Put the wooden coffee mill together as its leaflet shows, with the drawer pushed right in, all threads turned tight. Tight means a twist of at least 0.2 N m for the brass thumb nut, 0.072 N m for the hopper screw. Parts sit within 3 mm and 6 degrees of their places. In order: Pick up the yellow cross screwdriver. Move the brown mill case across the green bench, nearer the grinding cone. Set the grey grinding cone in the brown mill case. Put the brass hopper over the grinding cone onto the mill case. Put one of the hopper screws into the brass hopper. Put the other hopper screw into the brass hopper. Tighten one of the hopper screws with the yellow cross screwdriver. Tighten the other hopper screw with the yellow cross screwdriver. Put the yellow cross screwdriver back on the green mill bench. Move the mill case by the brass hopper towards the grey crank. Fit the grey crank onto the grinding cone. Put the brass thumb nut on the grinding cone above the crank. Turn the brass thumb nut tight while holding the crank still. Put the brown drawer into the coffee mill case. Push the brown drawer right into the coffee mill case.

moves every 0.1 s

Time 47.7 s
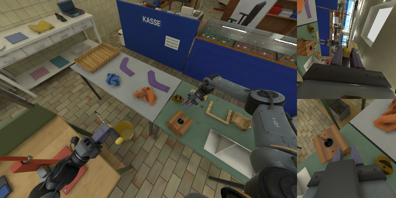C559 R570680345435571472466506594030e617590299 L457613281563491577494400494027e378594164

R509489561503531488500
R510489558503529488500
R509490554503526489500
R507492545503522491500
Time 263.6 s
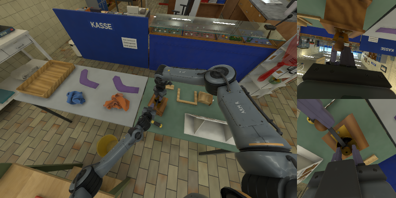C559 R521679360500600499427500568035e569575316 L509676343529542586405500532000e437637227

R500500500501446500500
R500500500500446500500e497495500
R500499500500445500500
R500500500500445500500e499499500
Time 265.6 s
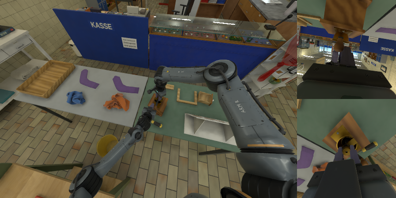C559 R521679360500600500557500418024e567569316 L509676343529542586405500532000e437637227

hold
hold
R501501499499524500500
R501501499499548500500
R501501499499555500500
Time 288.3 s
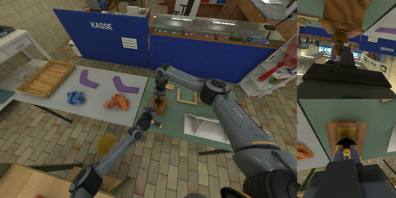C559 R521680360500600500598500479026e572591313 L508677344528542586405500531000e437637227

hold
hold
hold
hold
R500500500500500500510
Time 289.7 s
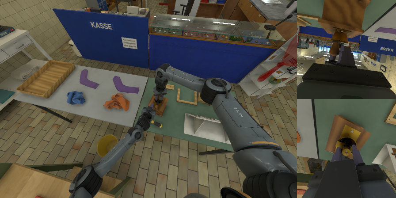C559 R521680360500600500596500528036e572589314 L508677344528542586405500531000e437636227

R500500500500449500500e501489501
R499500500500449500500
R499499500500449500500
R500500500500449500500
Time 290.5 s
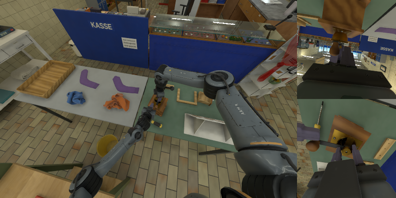C559 R521680360500600500472500596036e571580315 L508677344528542586405500531000e437637227

R500500500500458500465
R500500500500478500500
hold
R500500500500499500500
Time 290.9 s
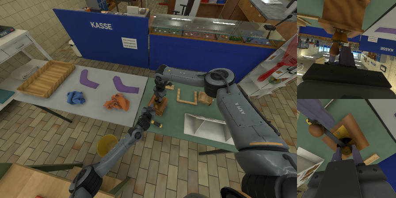C559 R521680360500600500438500578036e570578316 L508677344528542586405500531000e437637227

hold
hold
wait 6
R501501500
hold
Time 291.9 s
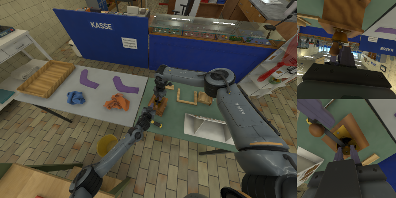C559 R521680360500600500437500578026e571578316 L508677344528542586405500531000e437637227

hold
R501501500500515500500
R501501500500530500500
R501501500500534500500
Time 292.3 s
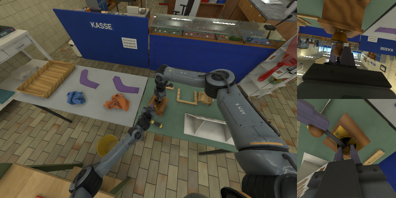C559 R521680360500600500455500589026e572580315 L507677344528542586405500531000e437636227

R499500500500535500500
R499500500500535500500
R500500501500535500500
R501500501500534500500
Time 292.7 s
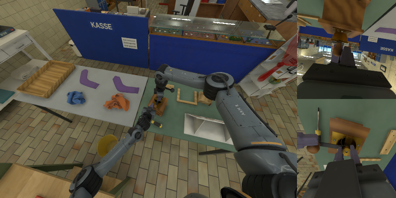C559 R521680360500600500507500600025e572583315 L508677344528542586405500531000e437636227

R500500501500531500500 L501500499
R500500501500521500500e499500500
hold
hold
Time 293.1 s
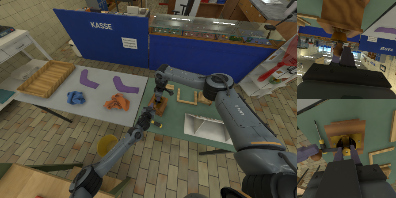C559 R521680360500600500535500594026e572584315 L507676344528542586405500531000e437636227

hold
R501500501500510500500
R501500501500519500500
R501500501500521500500
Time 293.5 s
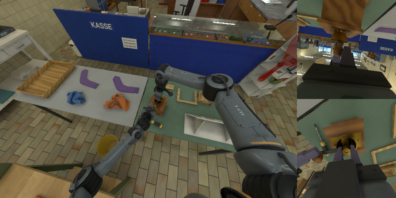C559 R521680360500600500548500588026e572585315 L507676344528542586405500531000e437636227

R501500501501519500500
R500500501501512500500
R500500500
hold
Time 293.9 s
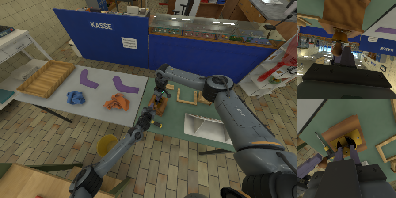C559 R521680360500600500564500577025e573586315 L508677344528542586405500531000e437637227

hold
L497491490
L495481479
L492475473
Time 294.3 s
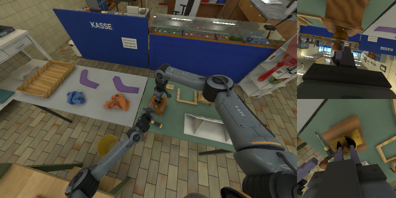C559 R521680360500600500563500577024e573586315 L507672339528542586405500531000e432637224

L492470472
R500500500499501500500 L492466473500501500500e475496487
R500500500499503500500 L491464475501501500500e475494489
R500500500500503500500 L482464474504503498500
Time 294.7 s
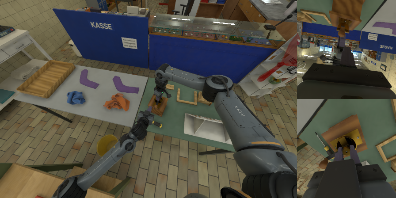C559 R521680360500600500564500577024e572586315 L504660328529542586405500532000e421636217

R500500500500502500500 L472466470507506496500
L465466467509508495500
R500500500499501500512 L463465466511508494500e453479458
L463465465511509493500
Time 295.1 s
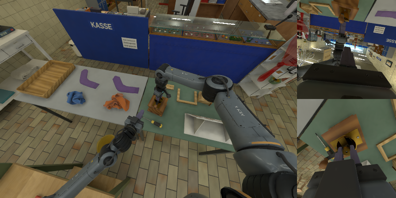C559 R521680360500600500567500575024e572586314 L489643312540528587409501541000e402630201

R500500500500500500500 L462464465511509493500
L462465464511509493500
L463465464511509493500
L464466466511508494500
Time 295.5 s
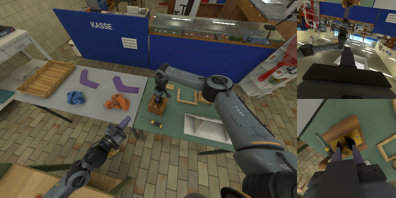C559 R521680360500600500567500575036e572586315 L473627296553510584415503553000e386616180

R500500500 L466469468511508495500
L472474473509507495500
L477479478507505496500
L484484485505504497500
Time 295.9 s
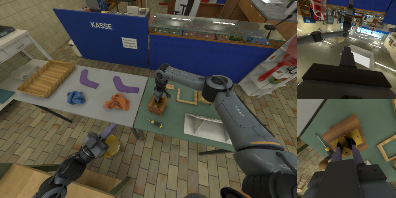C559 R521680360500600500567500575036e572586314 L460615283561495579421500561000e380601164

L490490491503503498500
L495495496
hold
hold
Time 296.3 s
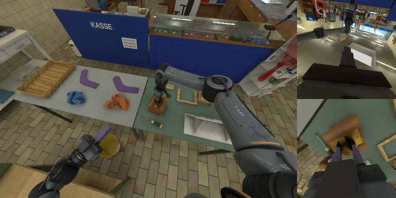C559 R521680360500600500567500575036e572586314 L457612281563492577423500563000e380598161

hold
R500500500500500500464
hold
hold
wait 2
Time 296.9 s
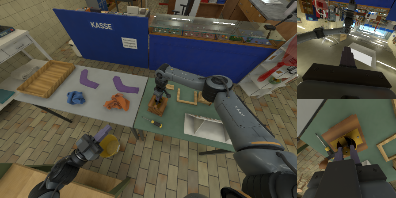C559 R521680360500600500567500575025e572586314 L457613281563492577423500563000e380598161

hold
R500500500500501500500
R500500500500503500500
R500500500500505500500
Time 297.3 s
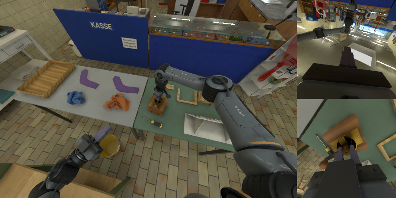C559 R521680360500600500569500573024e572586314 L457613281563492577423500563000e380598161

R501500500500505500500
R501500500500504500500
hold
R500500500500500500512
hold
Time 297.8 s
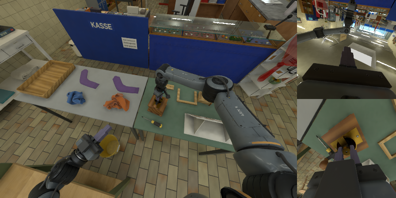C559 R521680360500600500572500569024e573587314 L457613281563492577423500563000e380598161

hold
hold
hold
hold
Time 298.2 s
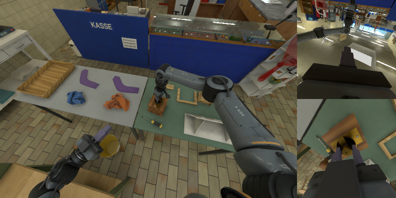C559 R521680360500600500572500569036e573587314 L457613281563492577423500563000e380598161

hold
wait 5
R499488500500500502500
R500477501501500504492
R507474502503497504500
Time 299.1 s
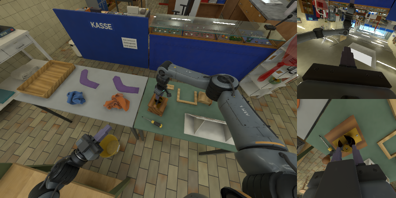C559 R522673360496600501571502570036e576585315 L457613281563492577423500563000e380598161

R517480501504492503500
R534491503505484499500
R549502505507477495500
R557508504507474493500e542492488
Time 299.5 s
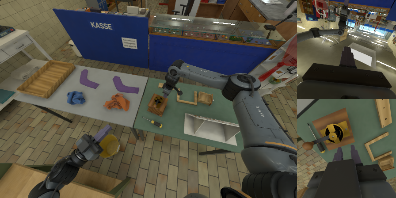C559 R539671362498599510549493587028e592581312 L457612281563492577423500564000e380598161

R559510503505473494500e539492487 Le499498502
R559510503502472495500 L500500500
R558511503501472495500
R558513502499473495500
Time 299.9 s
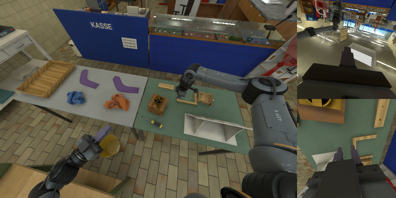C559 R562675364500599513513487598028e609579306 L457613281563492577423500563000e379597162

R558514501498473495500
R557513502497473495500
R558514502497473494500
R558514502497474494500e511499492
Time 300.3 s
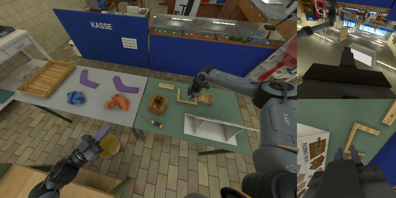C559 R591682365505599509466493594028e617579301 L457612281563492577423500563000e379597162

R559514502497475494500e508498494
R558513503499475494500
R558513503500475493500
R558513503502476493500
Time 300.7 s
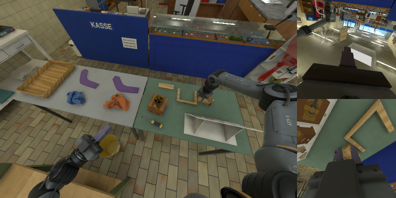C559 R617688366511599510433499574028e621579298 L457612281563492577423500563000e379597162

R558512504504476493500
R555511504506478494500
R550509505507481495500
R540507505507484495500
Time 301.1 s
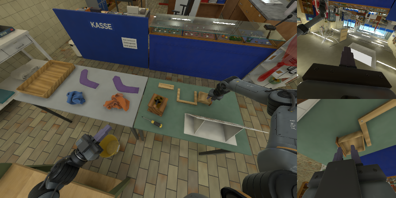C559 R641692369514596523413501550028e627581293 L457612281563492577423500563000e379597162

R532505504507487496500
R522503503506491498500
R515502501504494499500
R507501501
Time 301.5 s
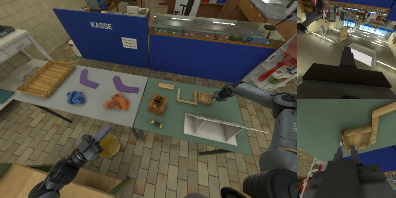C559 R649694370513594531408500539028e631582289 L457612281563492577423500563000e379597162

hold
hold
hold
hold
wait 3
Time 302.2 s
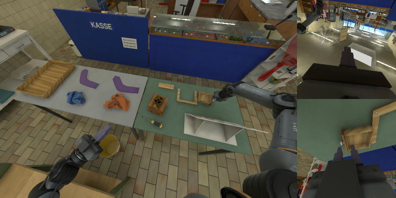C559 R649694370513594531408500538028e631582289 L457612281563492577423500563000e379597162

R503513502
R505525504
R505529504500499500500
R506526505
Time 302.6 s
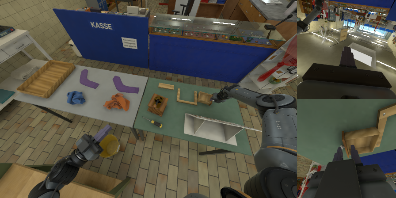C559 R652704372513594531407500538028e625589293 L457612281563492577423500563000e379597162

R505521503
R502517502
R501513503
R501510503
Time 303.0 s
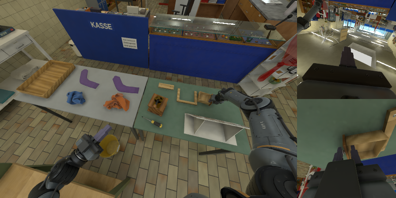C559 R653710373513594531407500538028e618598295 L457612281563492577423500563000e379597162

R501506501
hold
hold
R500500500500500500472
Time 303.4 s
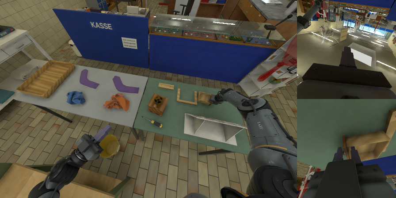C559 R653712373513594532407500538028e617600295 L457612281563492577423500563000e379597162

hold
hold
hold
hold
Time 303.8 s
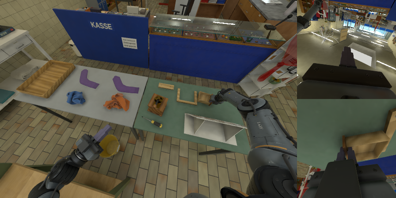C559 R653712373513594532407500538013e617600295 L457612281563492577423500563000e379597162

hold
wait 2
R500488501
R501476500
R504468500
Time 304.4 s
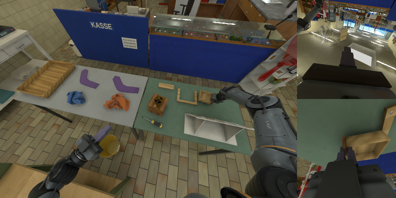C559 R653707373513594532407500538013e621595295 L457612281563492577423500563000e379597162

R506467497
R515477490
R526490484
R527498482
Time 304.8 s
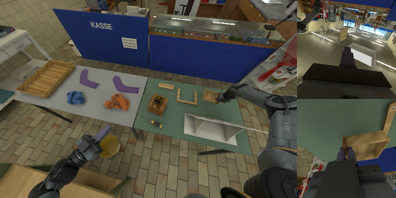C559 R661697368513594531407500538013e629586290 L457612281563492577423500564000e379597162

R523499486
R516499492
R511499494
R505500497
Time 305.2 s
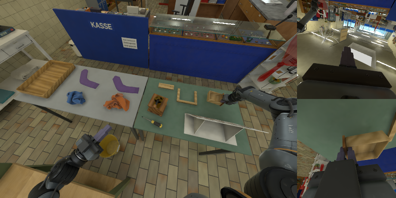C559 R668697364513594531407500538013e632586287 L457612281563492577423500563000e379597162

hold
hold
hold
B501501501
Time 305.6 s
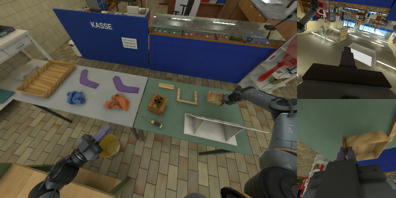C559 R668697364513594531407500538013e632586287 L457612281563492577423500563000e379597162

B505505510
B512512527
B520520544
B525526555
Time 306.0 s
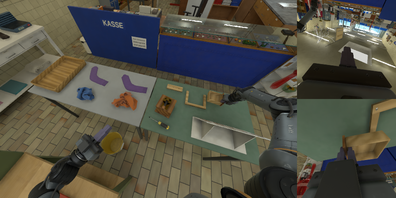C559 R668697364513594532407500537013e636586283 L457612281563492577423500563000e380597164

B526528559
B525526555
B520520543
B512512527
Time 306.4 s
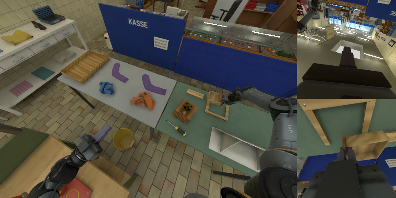C559 R667697364513594531407500538013e632586287 L457612281563492577423500564000e380597161

B505505512
L503501499500500499500 B507504513
B516509529
B525517547
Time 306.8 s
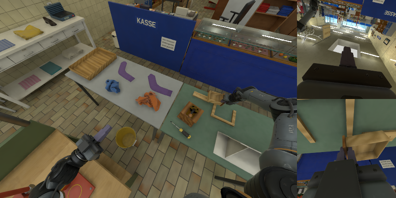C559 R669696364513594532407500538013e635585284 L458612281563491577423501563000e380597163

B530521557
B532521559
B530518554
B524513542
